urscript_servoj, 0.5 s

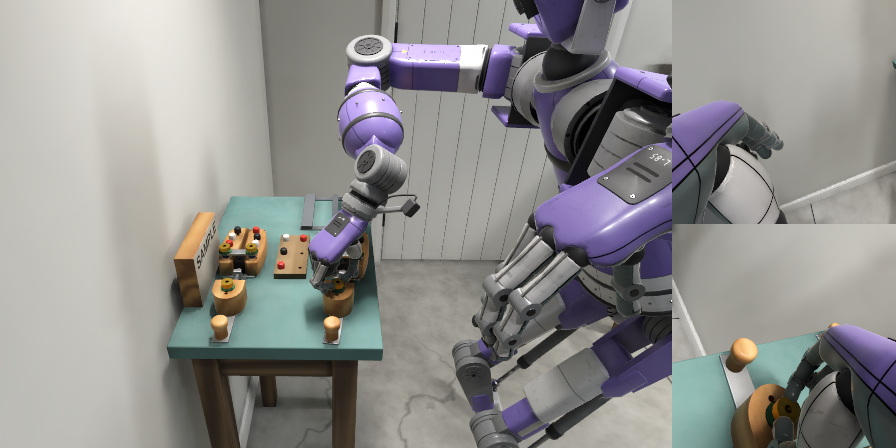R joints 123 20 -114 117 -138 56 -99, 443 66 47, -1 0 -100, 81 58 -1, 5, tips 17 32 106, 19 60 107, 7 43 70, -10 40 62. L joints 130 120 -55 129 101 -92 21, 269 441 332, 0 0 -100, -98 -18 0, 96, tips 15 12 123, 21 -106 124, 4 -106 125, -13 -107 122. Torso joints 374. Base. Camera 438 709 573, 1 -85 -52, -100 -1 0
servoj([2.1387, 0.3476, -1.9929, 2.0369, -2.4140, 0.9783, -1.7196]) # right
rq_move(241) # right
set_thumb([0.017, 0.032, 0.106]) # right
set_index([0.019, 0.060, 0.107]) # right
set_middle([0.007, 0.043, 0.070]) # right
set_ring([-0.010, 0.040, 0.062]) # right
servoj([2.2719, 2.0960, -0.9644, 2.2510, 1.7658, -1.6013, 0.3661]) # left
rq_move(0) # left
set_thumb([0.015, 0.012, 0.123]) # left
set_index([0.021, -0.106, 0.124]) # left
set_middle([0.004, -0.106, 0.125]) # left
set_ring([-0.013, -0.107, 0.122]) # left
set_torso([0.374])
set_base([0.000, 0.000, 0.0000])

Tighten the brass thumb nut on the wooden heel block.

servoj([1.9609, 0.0520, -1.8073, 1.8363, -2.2530, 1.8036, -0.8545]) # right
rq_move(255) # right
set_thumb([0.019, 0.041, 0.102]) # right
set_index([0.020, 0.051, 0.103]) # right
set_middle([0.007, 0.043, 0.064]) # right
set_ring([-0.010, 0.041, 0.058]) # right
servoj([2.2713, 2.0970, -0.9674, 2.2528, 1.7645, -1.5991, 0.3662]) # left
set_base([0.000, 0.000, -0.0001])
